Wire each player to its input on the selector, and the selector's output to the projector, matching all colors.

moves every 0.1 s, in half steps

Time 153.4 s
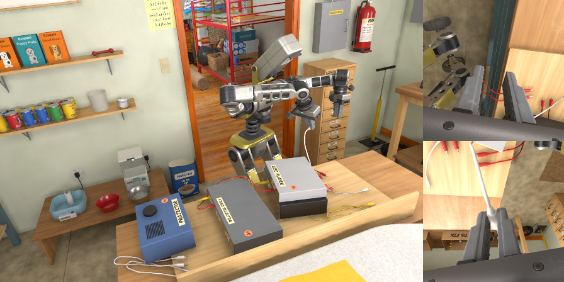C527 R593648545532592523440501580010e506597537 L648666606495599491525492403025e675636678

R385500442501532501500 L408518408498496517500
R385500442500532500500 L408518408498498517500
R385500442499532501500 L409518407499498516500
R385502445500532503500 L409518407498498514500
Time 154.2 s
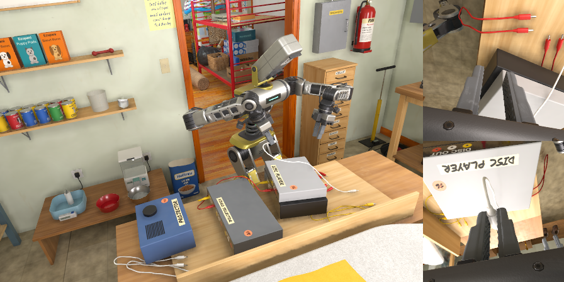C527 R545650522539592507483500599010e464625546 L609673567472595488530497405025e666641632

R428586463499520501500 L410518405498498517540
R458612477499512501500 L410518405496498516540
R481622488 L410516405496498516540
R490626493499502501500 L412516407496498516540
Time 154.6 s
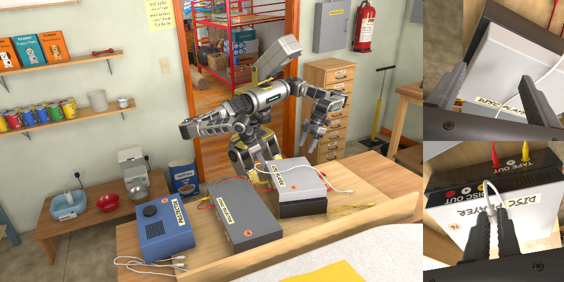C527 R537674518539592504490500600010e457639553 L589677547461591487531500405079e651644614

R490626496 L418520412496498516523
R490616507500502500500e485506519 L440534436496498510500
R492600520 L468546462497498506500
R493570543500502500500 L489546482
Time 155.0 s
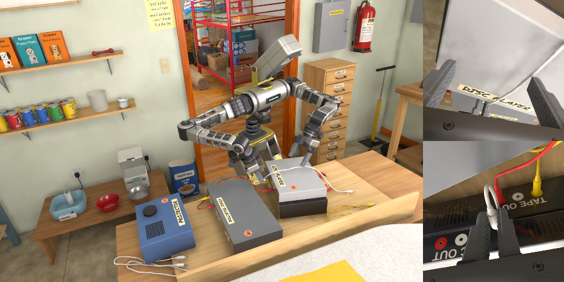C527 R535698520539592503491500600010e454642557 L578685535456588486532501405087e638647605

R494542562e479510535 L500540494
R494524565 L501532501
R495518555 L503528503
R498512531 L501528501
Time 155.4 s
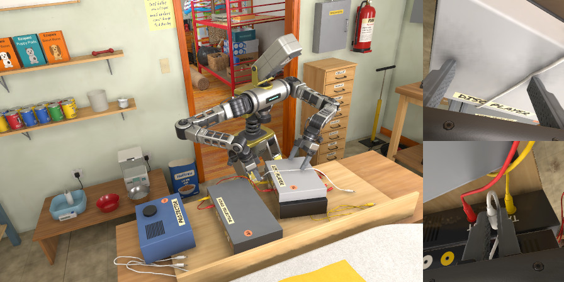C527 R534702532540592502492501600010e449644564 L577688535455588483532498405087e638650606

hold
hold
hold
R500520489
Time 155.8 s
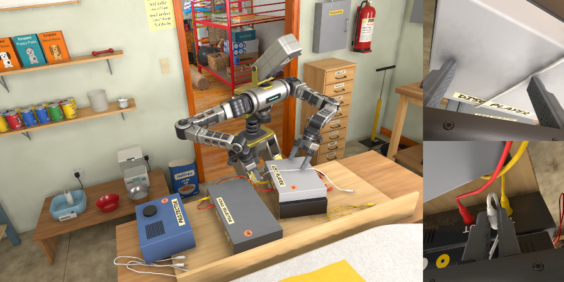C527 R534703533540592503492500600010e449644565 L577688535455588482532498405087e638650606

R502540480
R505550480500500503500
R505550486e519478465
R508538494
